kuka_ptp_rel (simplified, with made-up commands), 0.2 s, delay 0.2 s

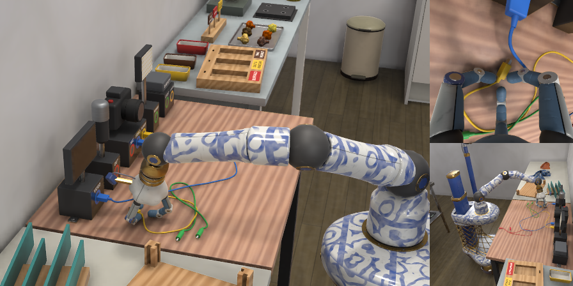R joints -50 62 -59 68 33 60 110, 667 136 7, 26 -30 -92, -34 -92 20, 22, tips 0 -19 133, 17 9 133, -17 10 133. Torso joints 411. Base. Camera 176 1529 989, 20 -86 -47, -97 -24 3

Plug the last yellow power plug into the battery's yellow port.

PTP_REL {A1 -0.98, A2 -1.70, A3 1.29, A4 3.03, A5 -0.46, A6 -4.62, A7 -5.82}
